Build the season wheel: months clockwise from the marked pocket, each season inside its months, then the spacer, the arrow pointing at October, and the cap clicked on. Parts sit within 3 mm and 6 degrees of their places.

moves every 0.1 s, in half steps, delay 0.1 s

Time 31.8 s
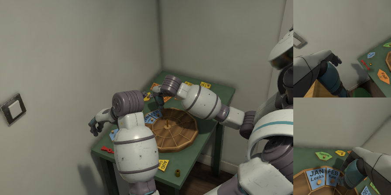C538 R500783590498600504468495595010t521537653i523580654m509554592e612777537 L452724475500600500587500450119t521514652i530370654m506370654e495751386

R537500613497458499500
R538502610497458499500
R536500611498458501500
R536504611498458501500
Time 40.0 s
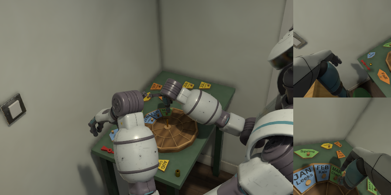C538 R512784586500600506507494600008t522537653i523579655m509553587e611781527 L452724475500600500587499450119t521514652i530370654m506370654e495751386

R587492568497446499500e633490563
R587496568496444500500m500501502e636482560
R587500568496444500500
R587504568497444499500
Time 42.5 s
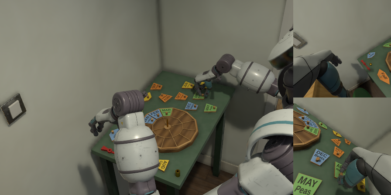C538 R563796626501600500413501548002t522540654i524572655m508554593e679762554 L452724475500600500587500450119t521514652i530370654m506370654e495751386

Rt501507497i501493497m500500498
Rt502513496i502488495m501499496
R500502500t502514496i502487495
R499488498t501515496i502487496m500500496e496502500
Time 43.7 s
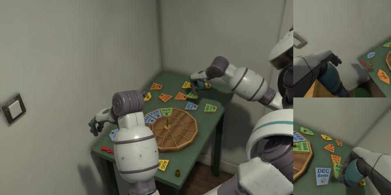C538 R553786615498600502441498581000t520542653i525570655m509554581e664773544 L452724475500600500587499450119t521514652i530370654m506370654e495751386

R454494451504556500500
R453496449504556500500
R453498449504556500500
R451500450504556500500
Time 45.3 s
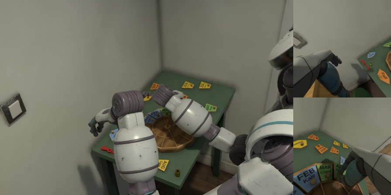C538 R521786580506599511559487580000t521542653i524570655m509556579e592782500 L452724475500600500587499450119t521514652i530370654m506370654e495751386

hold
hold
hold
hold
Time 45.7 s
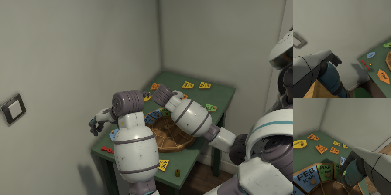C538 R521786580506599511559487580000t521542653i524570655m509556579e592782500 L452724475500600500587500450119t521514652i530370654m506370654e495751386

hold
R500502500500502500500
R501508502502508499500
R502516504503514497500e483494486
R502516504
R498512501
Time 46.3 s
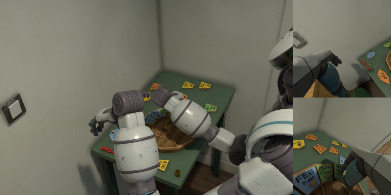C538 R521787581507599512562487577000t521542653i524570655m509556579e590782499 L452724475500600500587500450119t521514652i530370654m506370654e495751386

R499506498500502500500
R498504495498502501500
R498500495496500502500
R499502498494498505500t503510497i501490496
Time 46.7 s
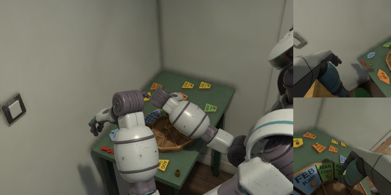C538 R521790580508599511565486575000t521542653i524570655m509556579e589781497 L452724475500600500587500450119t521514652i530370654m506370654e495751386

R501502502492500506500t501503499i500497499
R502506504489500505500t500499500i500501500
R502504504
Rt500499500
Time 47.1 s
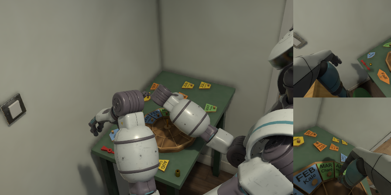C538 R521790580505600505565493576002t521541653i524571655m509556579e588781497 L452724475500600500587500450119t521514652i530370654m506370654e495751386

Ri500501500
Rt500497500i499503500
Rt501494500i499508500m500499503
Rm500497505
Rt500498500m500499509
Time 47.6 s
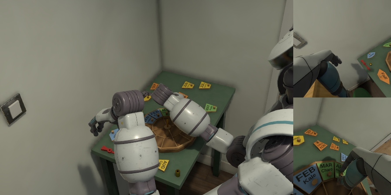C538 R521791580504600505565494576006t521538653i524574655m509556579e588781497 L452724475500600500587500450119t521514652i530370654m506370654e495751386

R500498500t500501500i500501500m500501506
R500486500t500502500m500500504e494498496
R505472502501494502500m500500503e494498496
R520462506501480502500m500500503e527510516
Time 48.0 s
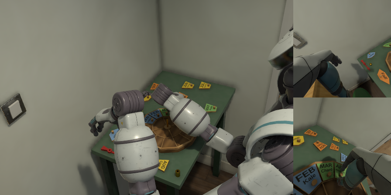C538 R521790580504600505565494576011t521536653i523580655m509554588e588781497 L452724475500600500587500450119t521514652i530370654m506370654e495751386

R538462511500464500500m500500503e566522545
R548474514498454501500m500500503e593528557
R550490515498448501500e603528544
R550500515498446501500e603524529
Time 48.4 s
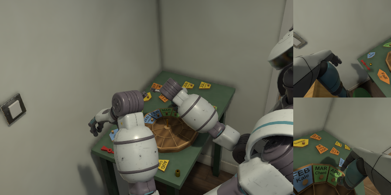C538 R526783582503600505550494586010t521536653i523580655m509554591e599784504 L452724475500600500587499450119t521514652i530370654m506370654e495751386

R549500516498444501500
R548500514498444501500
R550502515498446501500e605510530
R551502517498446501500e615500547
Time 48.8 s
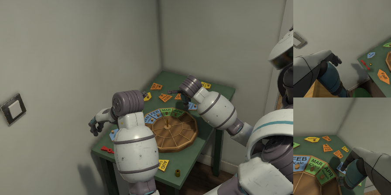C538 R537782585501600505507495600010t521536653i523580655m509554593e620789509 L452724475500600500587499450119t521514652i530370654m506370654e495751386

R551500517498446501500e618492548
R549500516498446501500e610486541
R549502516498446501500e619478550
R550504515496444500500e620470554
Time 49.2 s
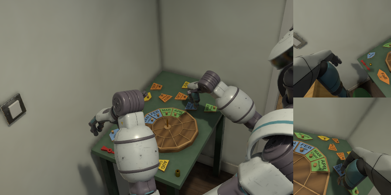C538 R547782589500600504469496595010t521536653i523580655m509554593e644787518 L452724475500600500587500450119t521514652i530370654m506370654e495751386

R550502515496444500500e613464546
R549502517498446501500
R549506517498446501500
R549508516497446499500
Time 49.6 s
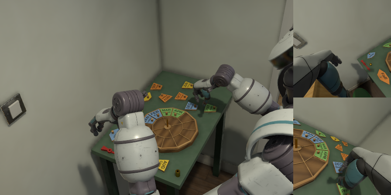C538 R557782592499600502434498575010t521536653i523580655m509554593e667780528 L452724475500600500587500450119t521514652i530370654m506370654e495751386

R549508516497446499500
R551512517497446499500
R551518517497448499500e570450530
R546526515497460499500
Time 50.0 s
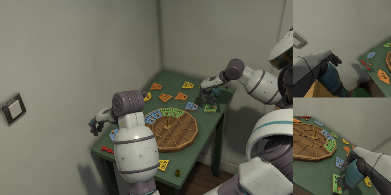C538 R568784594500600501410499543010t521536653i523580655m509554593e686769537 L452724475500600500587500450119t521514652i530370654m506370654e495751386

R536530512498474501500
R521526508498486501500
R509518505
R503510501
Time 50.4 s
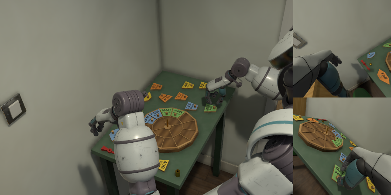C538 R575788597500600501403500523010t521536653i523580655m509554593e695764538 L452724475500600500587500450119t521514652i530370654m506370654e495751386

hold
hold
hold
hold
R498512501499500498500
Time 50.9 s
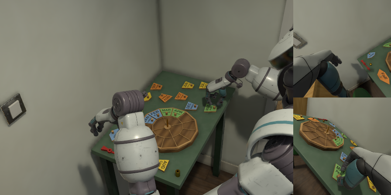C538 R575790597500600500403500522010t521536653i523580655m509554593e695764538 L452724475500600500587500450119t521514652i530370654m506370654e495751386

R499524503t500501500i500498500
R499526503499500498500t500504500i501494500
R500522500
R500514500t500504500i501494500
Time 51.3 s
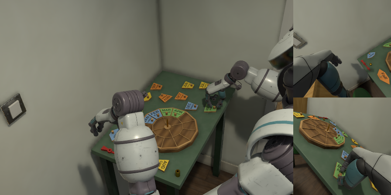C538 R575794597501600500402501522006t522539653i524576655m509554593e694764538 L452724475500600500587500450119t521514652i530370654m506370654e495751386

R500508500t500503500i500494500
Rt500501500i500494500
Rt500499500
R502504499t500505499i501494498m500500499
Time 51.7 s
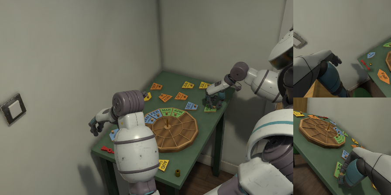C538 R575796597501600500403501522002t521540653i524571656m509554593e694765537 L452724475500600500587500450119t521514652i530370654m506370654e495751386

Rt501511497i502490496m500500496
R502502499t501516495i502487494
R499488498500502500500i502487495m500500496
R494474496500508500500i502486495m500500496
R483464490500524500500m500500496
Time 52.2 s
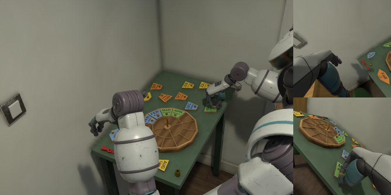C538 R575795597501600500403501523000t521542653i524570655m509554589e694765537 L452724475500600500587499450119t521514652i530370654m506370654e495751386

R471462484501540502500t502513497m500500496e462536473
R465470481501548502500e446550458
R465480481502554504500m500500496e439552453
R465488481502556504500e434552451
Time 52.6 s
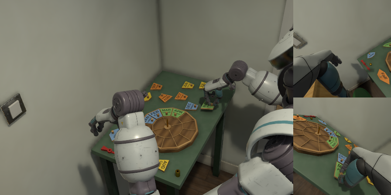C538 R570788594500600500411500546000t520542653i524570655m509554584e687771532 L452724475500600500587500450119t521514652i530370654m506370654e495751386

R467492480503556501500t503513496m500501497e427550449
R465490481503554501500e418546449
R465492481503554501500e412542450
R465496481504556500500m500501498e410540450
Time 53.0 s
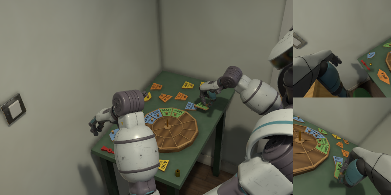C538 R564786591498600501433498574000t521542653i524570655m509555580e672781522 L452724475500600500587500450119t521514652i530370654m506370654e495751386

R465498481504556500500
R465498481504556500500
R464498479504556498500e405520464
R464498479504554498500e421508494
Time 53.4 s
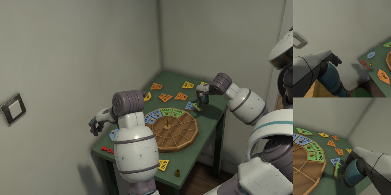C538 R556785587497600504473495596000t521543653i524570655m509556578e653789511 L452724475500600500587500450119t521514652i530370654m506370654e495751386

R462500480504554498500e425502505
R466502482504556498500e414502495
R463500481504556498500e398502473
R462500480503554497500e386498457
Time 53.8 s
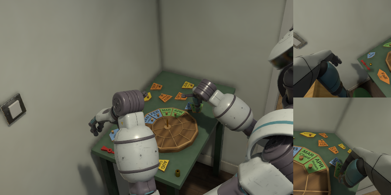C538 R549785583499600507513493599000t521543653i524570655m509556578e636790509 L452724475500600500587500450119t521514652i530370654m506370654e495751386

R462500478501554497500e385492453
R462500480501556497500e373486432
R463500481503556497500e361474409
R460502479502554495500e355460401
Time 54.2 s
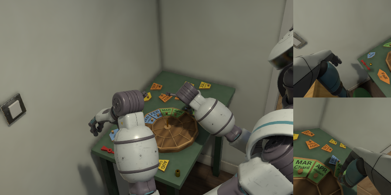C538 R542785579503600508551491586000t521543653i524570655m509556578e612789498 L452724475500600500587500450119t521514652i530370654m506370654e495751386

R456502476502552495500e362448411
R456504476502542495500e388450432
R459504477503528497500e420458453
R471506484501514497500e457476473
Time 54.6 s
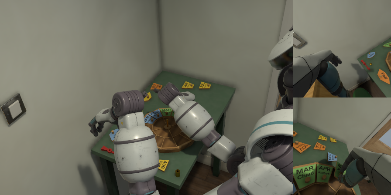C538 R533785574508599507578489562000t521543653i524570655m509556578e584779480 L452724475500600500587500450119t521514652i530370654m506370654e495751386

R485506491
hold
R500502500500500500500
hold
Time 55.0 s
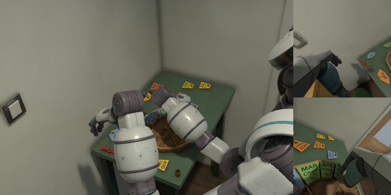C538 R530786572510599507582488557000t521543653i524570655m509556578e578776477 L452724475500600500587500450119t521514652i530370654m506370654e495751386

hold
Rt504513496
hold
hold
hold
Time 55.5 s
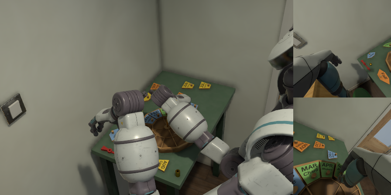C538 R530787572510599507582488557000t522542653i524570655m509556578e578776477 L452724475500600500587500450119t521514652i530370654m506370654e495751386

R500506500498504501500
R500512500498506501500
R500514500
R500514500
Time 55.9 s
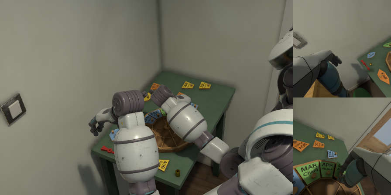C538 R530788572509599506583489555000t522542653i524570655m509556578e577776477 L452724475500600500587500450119t521514652i530370654m506370654e495751386

R497508499
R495502498498500501500
R497500497498500505500
R499502498495500509500t502510497i502489496
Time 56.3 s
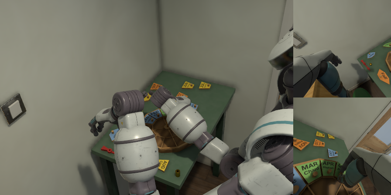C538 R529790572509599506583489555000t522542653i524570655m509556578e577776476 L452724475500600500587500450119t521514652i530370654m506370654e495751386

R502504499495500509500t501503499i501496499
R503504501495500509500t500499500i500501500e504502505
R503504501
Rt501499500
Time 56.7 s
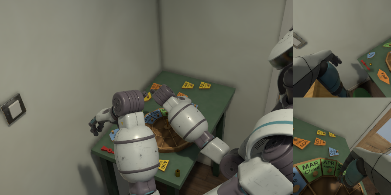C538 R529790571503600503584496555002t521542653i524572655m509556578e578776476 L452724475500600500587500450119t521514652i530370654m506370654e495751386

Rt501499500i500501500
Rt500497500i499503500
Rt500494500i499508499m500498503
Rt500496500i499509499m500499505
Ri499505500m500499510
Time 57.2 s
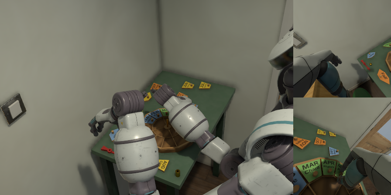C538 R529790572502600502584497555007t522538653i524576655m509555579e578776476 L452724475500600500587499450119t521514652i530370654m506370654e495751386

R500496500t500501500i500501500
R501484502498502501500m500500504e488492499
R502470510498504501500i500498500m500500503e475486498
R507462530500508500500e461476511
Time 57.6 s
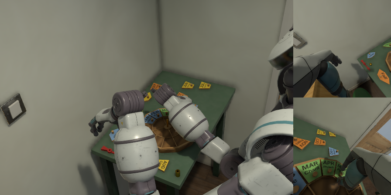C538 R529790572502600502584497555011t522536653i523581655m509554588e577775476 L452724475500600500587500450119t521514652i530370654m506370654e495751386

R515466553500516500500m500500503e453472528
R521476581500526500500m499500503e447464552
R525494600500534500500e447462572
R527500610500536500500e450458584
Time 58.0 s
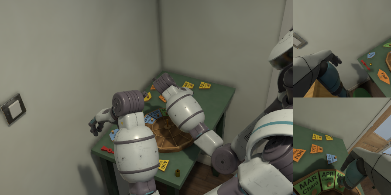C538 R532782582502600501590498544009t522537653i523579655m509554592e568769482 L452724475500600500587500450119t521514652i530370654m506370654e495751386

R527500610500538500500e454454588
R528498608501538502500e458450593
R528498608501536502500e464448597
R529500610502536499500e471444603
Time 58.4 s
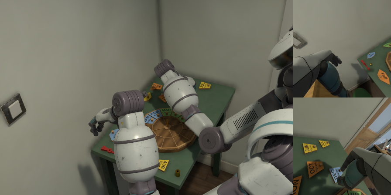C538 R538782605501600500598499518009t522537653i523579655m508554593e557759501 L452724475500600500587500450119t521514652i530370654m506370654e495751386

R527502610502536499500e478440608
R527504610501536502500e489436612
R528508608501536502500e500434618
R530510607503536501500e502422617
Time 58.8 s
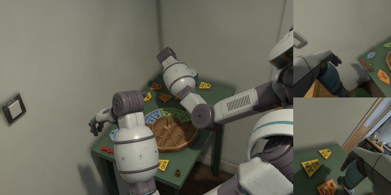C538 R544783629501600499600499491009t522537653i523579655m508554593e553746524 L452724475500600500587500450119t521514652i530370654m506370654e495751386

R527518600503534501500e510420611
R518522575503522503500e520442590
R511526550501512502500e526468558
R506524524e515490528
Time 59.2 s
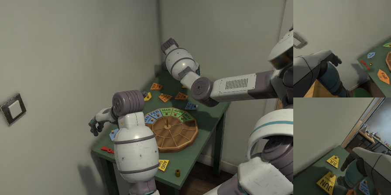C538 R549787649501600499595499468009t522537653i523579655m508554593e555731548 L452724475500600500587500450119t521514652i530370654m506370654e495751386

R503518507e506502508
R498508501e501504497
R498500501503500501500e500502496
hold
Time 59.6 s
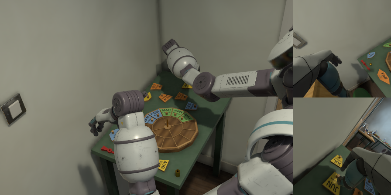C538 R550790652500600499594500466009t522537653i523579655m508554593e558729553 L452724475500600500587500450119t521514652i530370654m506370654e495751386

hold
hold
hold
R500502500
R501512502
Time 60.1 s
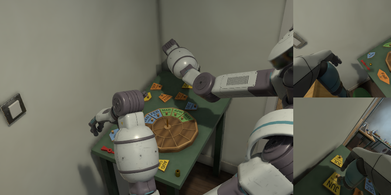C538 R550790652500600500594500466009t522537653i523579655m508554593e558730552 L452724475500600500587500450119t521514652i530370654m506370654e495751386

R503524501t500501500i500499500
R503528501t500504500i501496500
R500522500
R498512501t499504500i500495500
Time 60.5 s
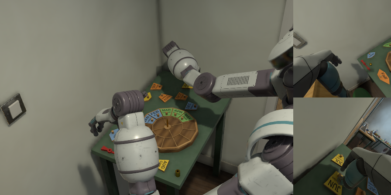C538 R551795652500600500594500466007t522538653i524578655m508554593e559731553 L452724475500600500587500450119t521514652i530370654m506370654e495751386

R500506500t500504500i500496500
Ri500496500
R500502500t500499500i500499500
Rt500504499i501495499m500500499
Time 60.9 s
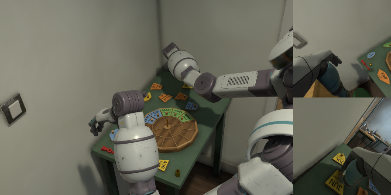C538 R550796652500600500594500466001t521542653i524573655m508554593e559731553 L452724475500600500587500450119t521514652i530370654m506370654e495751386

Rt501510497i502490497m501500496
R500498500t501514496i502487495
R499486498500498500500m500500496
R499470494500492500500t502514496i502487496m500500496
R495458480500478500500m500500496
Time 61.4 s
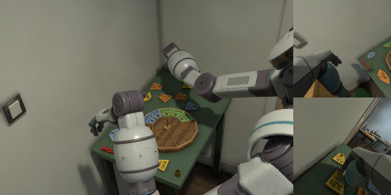C538 R550795652500600500594500466000t521543653i524571654m509554589e559731553 L452724475500600500587499450119t521514652i530370654m506370654e495751386

R493456466500462500500m500500496
R491462456502450499500m500500496
R492472453502446499500e506578412
R492480453500444500500m500500496e535590427
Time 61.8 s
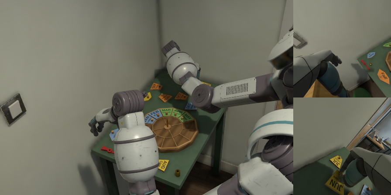C538 R549787646499600500600501491000t521543653i524571655m509554583e555739538 L452724475500600500587499450119t521514652i530370654m506370654e495751386

R493486455500444500500e556594440
R492490453500444500500e568590450
R491492451500444500500m500502499e579584460
R490494452500444500500e589578473
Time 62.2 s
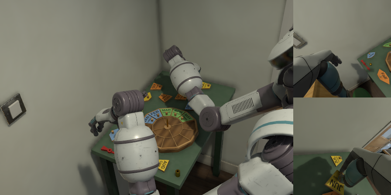C538 R547783637499600500595501531000t521543653i524571655m509554579e565758525 L452724475500600500587499450119t521514652i530370654m506370654e495751386

R490496452498444501500e582566472
R491498451498444501500e573556472
R491496451499444503500e571550473
R491498451499444503500e577546481
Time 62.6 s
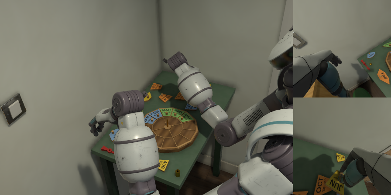C538 R545781626500600500575500566000t521543653i524571655m509556579e581772519 L452724475500600500587499450119t521514652i530370654m506370654e495751386

R493498450499446503500e572540481
R492498453498446501500
R492500453498444501500
R492500453498444501500
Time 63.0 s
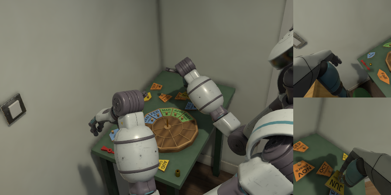C538 R543781616499600499543501590000t521543653i524571655m509556579e596781514 L452724475500600500587499450119t521514652i530370654m506370654e495751386

R492500453497444503500e561522486
R490500454497444503500e583520513
R492500453498444501500e606514540
R493502455498444501500e616506558
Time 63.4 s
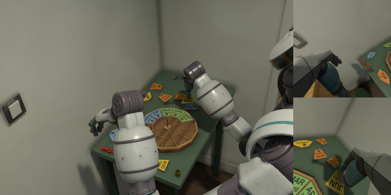C538 R540780605499600498503502600000t521543653i524571655m509556579e610786512 L452724475500600500587500450119t521514652i530370654m506370654e495751386

R493500455496444502500e611496562
R492504453496444502500e588496546
R491502451496446502500e564496526
R490502452496446502500
